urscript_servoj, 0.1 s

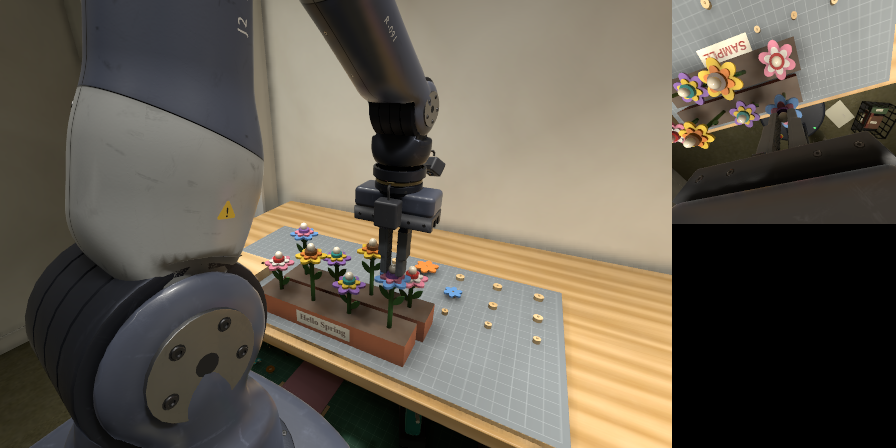R joints 8 19 111 0 50 -8, 385 -45 168, 0 0 -100, 0 -100 0, 13. Torso joints 542. Base. Camera -31 -192 421, 79 47 -39, 50 -86 -1
servoj([0.1403, 0.3336, 1.9383, 0.0026, 0.8724, -0.1397])
rq_move(225)
set_torso([0.542])
set_base([0.000, 0.000, 0.0000])

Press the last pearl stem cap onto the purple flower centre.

servoj([0.1384, 0.3238, 1.9318, 0.0025, 0.8917, -0.1378])
rq_move(240)
